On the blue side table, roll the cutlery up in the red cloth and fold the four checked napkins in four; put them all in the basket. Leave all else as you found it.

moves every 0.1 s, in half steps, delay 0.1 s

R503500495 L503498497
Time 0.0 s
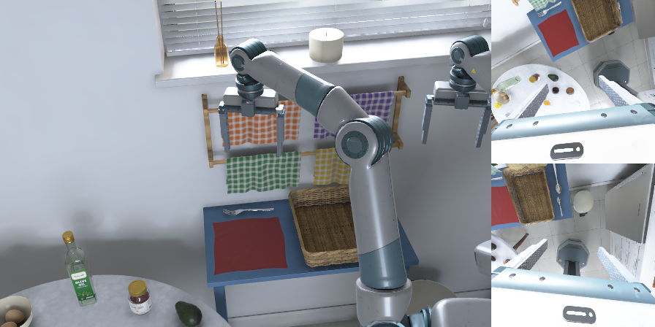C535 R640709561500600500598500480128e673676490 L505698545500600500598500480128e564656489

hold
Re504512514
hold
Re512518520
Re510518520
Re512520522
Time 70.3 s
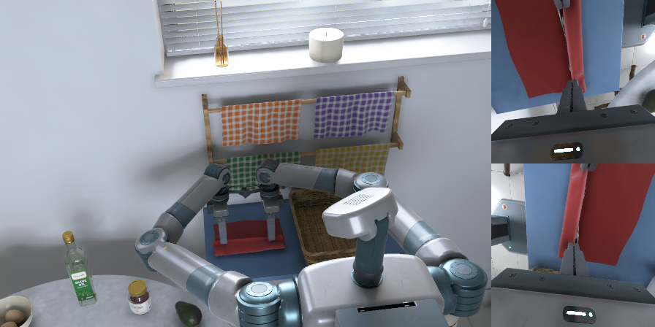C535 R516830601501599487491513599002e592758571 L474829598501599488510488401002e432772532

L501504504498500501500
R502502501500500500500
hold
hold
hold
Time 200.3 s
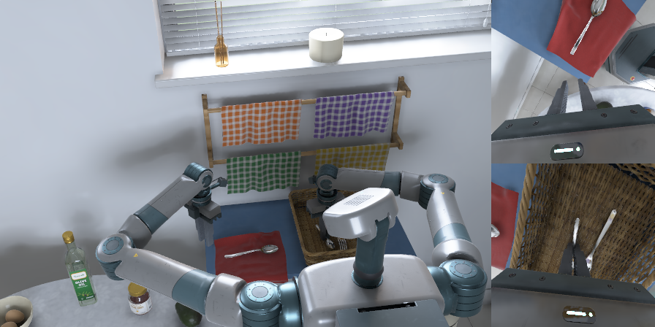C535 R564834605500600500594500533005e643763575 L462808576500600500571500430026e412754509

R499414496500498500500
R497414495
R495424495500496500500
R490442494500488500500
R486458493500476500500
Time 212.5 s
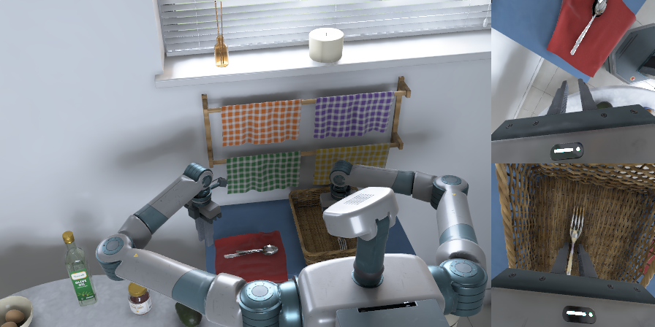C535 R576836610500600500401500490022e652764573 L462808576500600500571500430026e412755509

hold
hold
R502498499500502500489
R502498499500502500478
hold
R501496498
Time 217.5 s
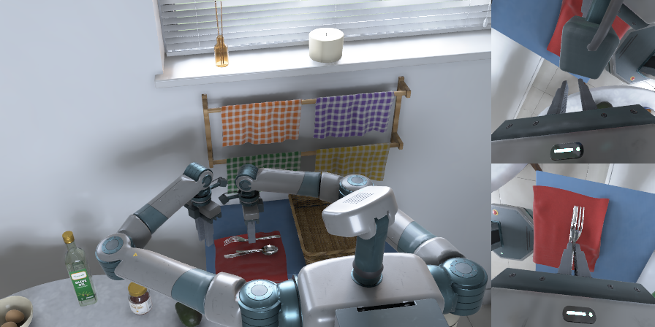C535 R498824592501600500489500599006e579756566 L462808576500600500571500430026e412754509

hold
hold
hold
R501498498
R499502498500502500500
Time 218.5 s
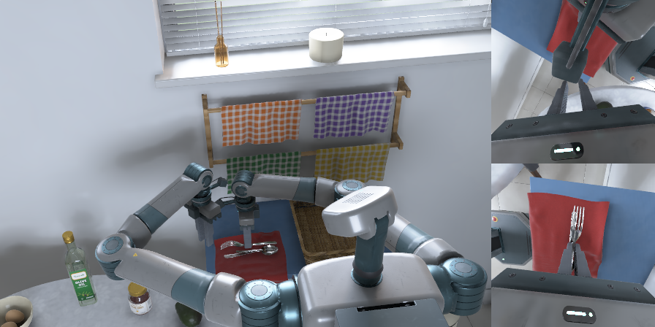C535 R495828591500600500495500600006e576759564 L462808576500600500571500430026e412754509

R498510499
R499508498
R501506498
R503506497
R503506497
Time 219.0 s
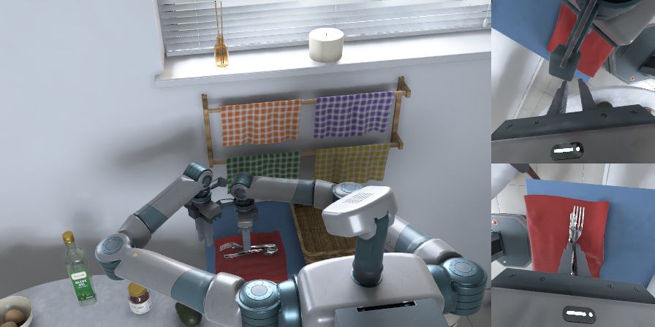C535 R495831591500600500498500600006e575760564 L462808576500600500571500430026e412754509

R503508497
R501508498
R501508498
R501506498
R503506497
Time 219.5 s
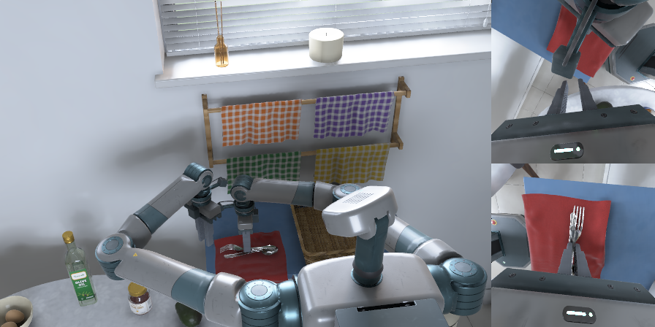C535 R495833591501600500498500600006e575762563 L462808576500600500571500430026e412754509

R503508497
R504508499
R501496498
R502496499
hold
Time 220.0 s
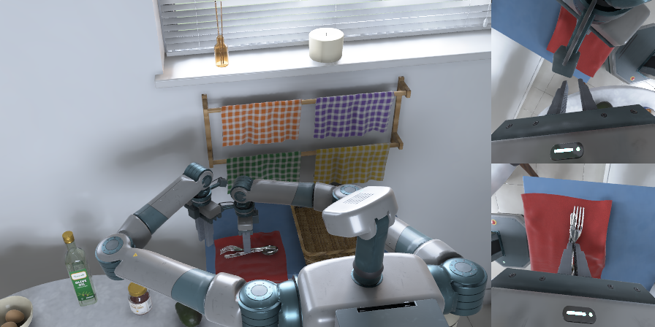C535 R495833591501600500498500600006e575762563 L462808576500600500571500430026e412754509

hold
hold
hold
R503496497501500502508
R503498497501502502510
R503498497501502502506
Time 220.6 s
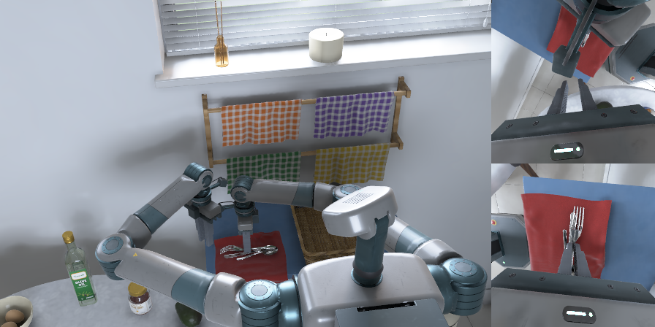C535 R495833591500600500498500600006e575762563 L462808576500600500571500430026e412754509

R501496498 L504496499
R502492499500498500506 L504498499500506500500
R502482499500496500508 L505500505500512500500
R504460499500492500500 L507506519500520500500
R506440498500490500511 L511514534500526500500
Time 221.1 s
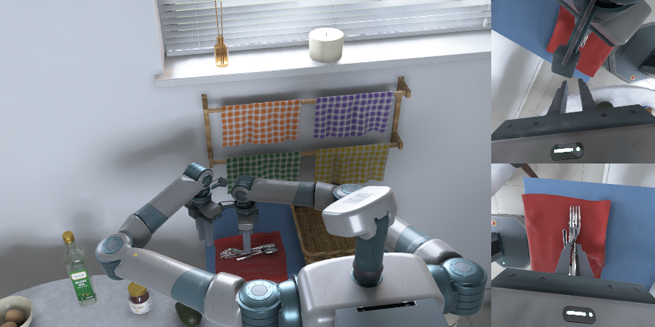C535 R495832591500600500497500600012e576761564 L462808577500600500569500427026e413754510

R510436499500490500500 L514520544500532500500
R513448501500492500514 L515524548502536501500
R525468508500494500500 L515526550502538501500
R535482515 L518530551502538501503
R550490526 L522532552500538500500
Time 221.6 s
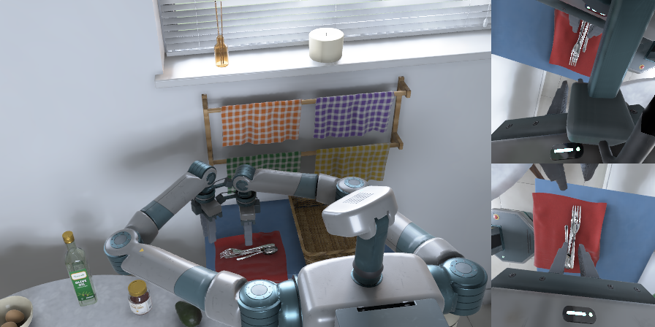C535 R497822592500600500491500600026e580756566 L465813586500600500549500413026e418757518

R559494534500500500505 L524534551500540500506
R562496539e545496519 L526532549500540500500
R558498540 L525532545502538501500
R548502541 L523532539502530499500
R538510541 L521532534502522499500
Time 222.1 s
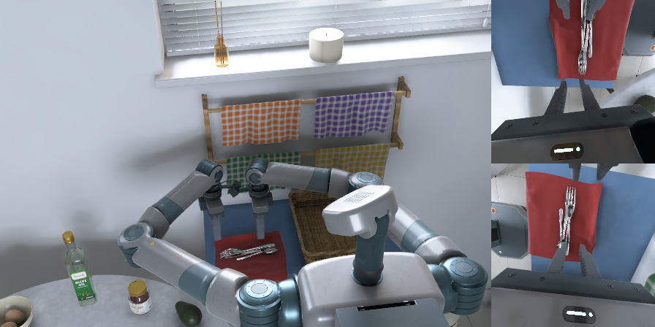C535 R508821599500600500491500600031e588755570 L469819596500600499525499403032e424759525

R530520544 L520530530502518499500
R525528545 L521528525502514501500
R521528538 L519522518501510502500
R514522527 L516516512501506502500
R508512514 L508506506500504500500
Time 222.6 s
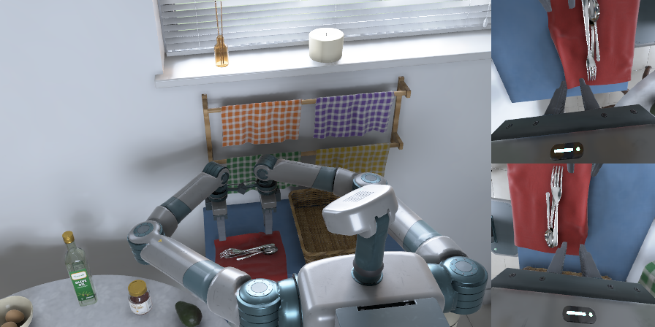C535 R514825608500600499491501600031e591758571 L473826602500600500511500401032e429763530

L504502501
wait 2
L502496499
hold
R501500498 L502500499
R501506498 L502504499
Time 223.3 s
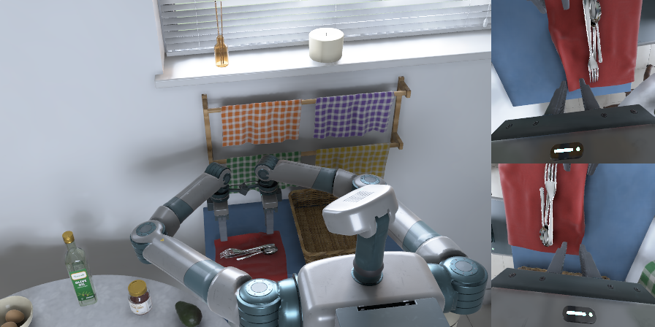C535 R515827610500600500491500600031e590759570 L474827604500600500510500400032e430763531

R502512499 L502512501
R502520501 L501518504
R503524503 L501522504
R501526502 L501524504502500499500
R502524501 L501522502
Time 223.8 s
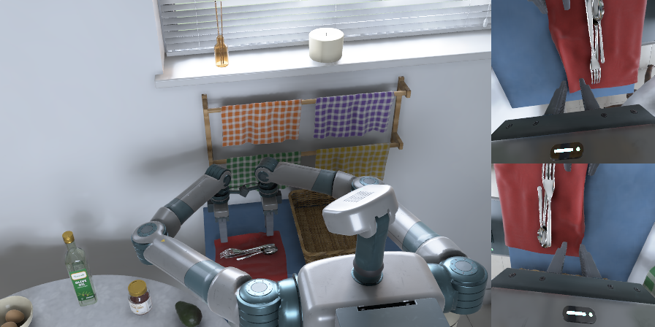C535 R514831611500600500491500600031e589761570 L474831604500600500510500400032e430765531

R502518499 L501516502
R502510499502500501500 L501508502
R502504499
hold
hold
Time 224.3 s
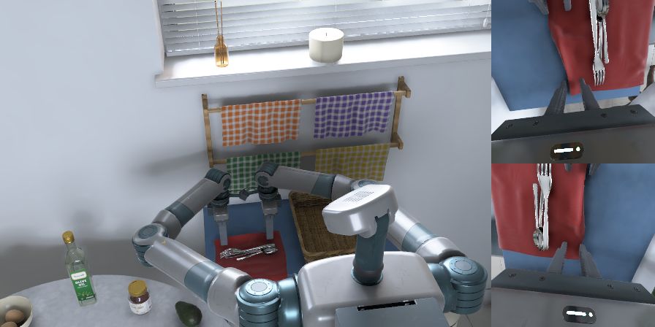C535 R514835611499600500491499600031e590763570 L474834605500600500510500400032e430766531

hold
L501500498
R501502498499498498500 L501506498501500502500
R503508497 L501512498
R501514498 L503516497499500502500
R503516497 L503518497
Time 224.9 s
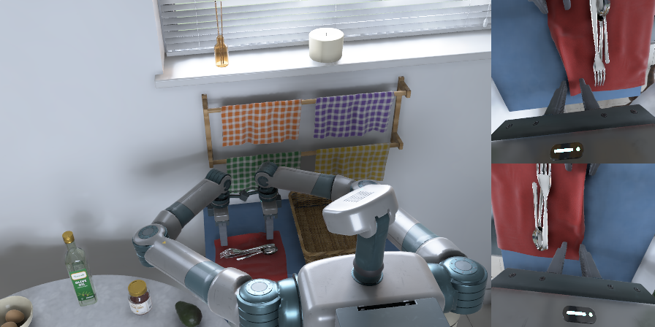C535 R514836611500600500490500599031e589764569 L474835605500600501510501400032e431767531

R501512498 L503514497
R503510497 L501508498
R503508497 L501506498
R503508497500500500495 L501504498500500500495
R503506497
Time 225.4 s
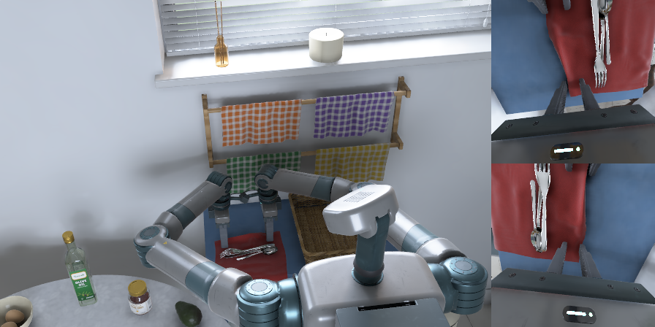C535 R514837611500600500490500599030e588764569 L474837605499600500510500400029e431768532

R503506497500500500495 L501504498500500500495
R503506495 L501504496
R503506495500500500495 L502504493500500500495
R503504495
R503504495500500500495 L502504493502500499495
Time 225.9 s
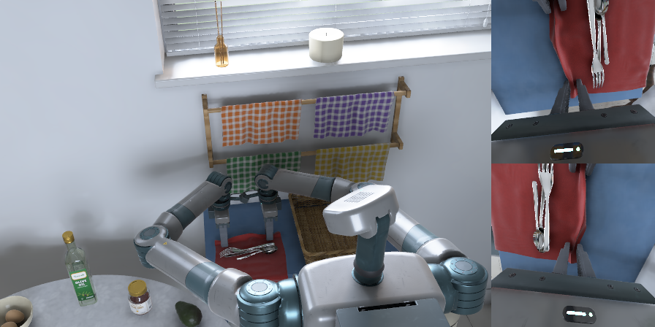C535 R514837611500600500490500599018e589765569 L474837604500600500510500400018e431768531

R504504493 L502502493
R504504493500500500496 L502502493500500500496
L502504491
R503504495498500501497 L502504491500500500497
R504504493 L502502491
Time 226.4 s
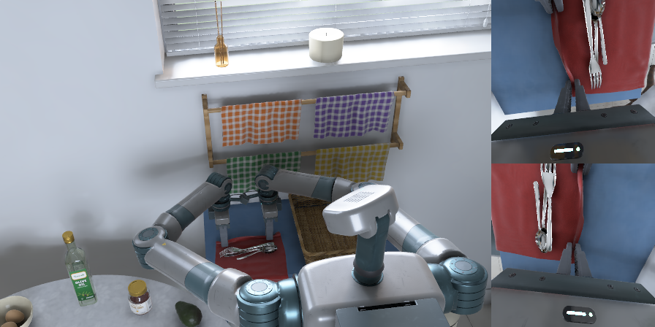C535 R514837610500600501490499599008e590765569 L474837604500600500509500400009e430768531

hold
R504504493 L500504492
R502504493
R502504493499500498500
L501502496
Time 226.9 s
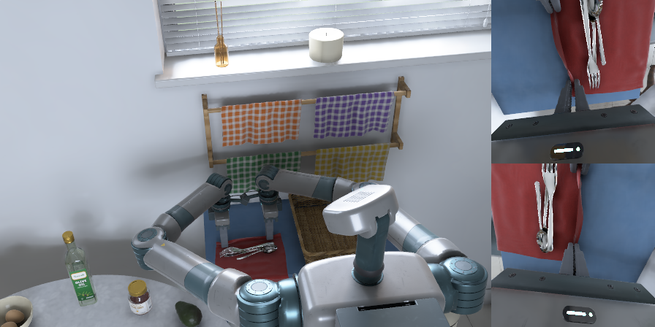C535 R515837610500600500490500599002e590765569 L474837602500600500509500400008e429768530

L501504496
hold
R503506497
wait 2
R503500495 L501498496
R502492493 L501492496
R504484491 L502484493
